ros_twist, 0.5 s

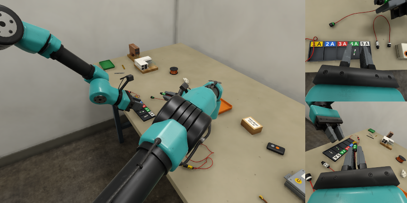R 803 -39 95, -1 100 -2, 86 2 50, 9. L 730 72 57, 66 -47 -58, -58 -81 0, 25. Camera 165 -393 600, 67 45 -59, 54 -84 -4

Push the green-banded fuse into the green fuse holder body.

right_twist: {linear: {x: 0.000, y: 0.000, z: 0.000}, angular: {x: 0.00, y: 0.00, z: 0.00}}
right_gripper: {position: 0.000}
left_twist: {linear: {x: 0.007, y: -0.004, z: -0.017}, angular: {x: 0.00, y: 0.00, z: -0.02}}
left_gripper: {position: 0.010}
